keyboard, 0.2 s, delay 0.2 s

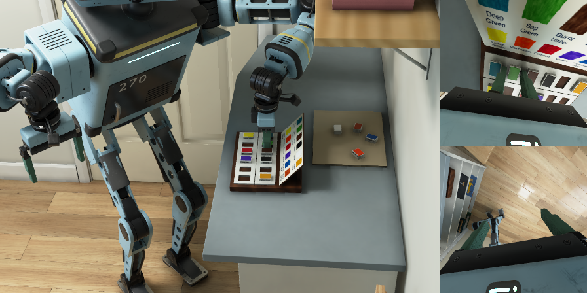R -431 1008 1255, 0 100 0, -81 0 -59, 110. L 74 1247 1630, 0 100 1, -8 1 -100, 29. Base. Camera 1286, -3 61 79, 100 5 0

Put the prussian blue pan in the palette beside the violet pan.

L> d1 r14 z5
